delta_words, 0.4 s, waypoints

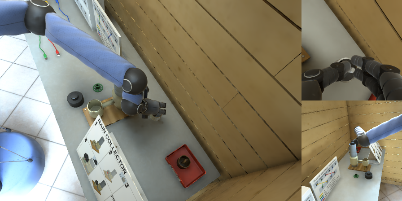R 127 807 416, 47 79 38, 88 -41 -25, 1, tips 0 -13 177, 15 7 177, -15 13 179. Base. Camera 971, 10 87 49, 99 -12 0

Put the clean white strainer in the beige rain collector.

R left 139 up 80 near 22 tipnear 1 cw 15 close 1t500505498i500500500m500494498 B500500500
